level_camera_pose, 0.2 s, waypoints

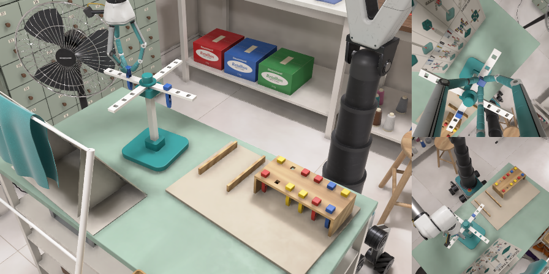R -244 623 1147, 0 100 0, 53 0 85, 14, tips 0 -11 199, 13 8 199, -12 8 199. Base. Camera 907, -2 61 79, 100 2 0
R439656537500600500553500585014t500500500i500500500m500500500 B500500500

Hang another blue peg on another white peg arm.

R439660537500600500553500585000t500506498i482494494m519494493
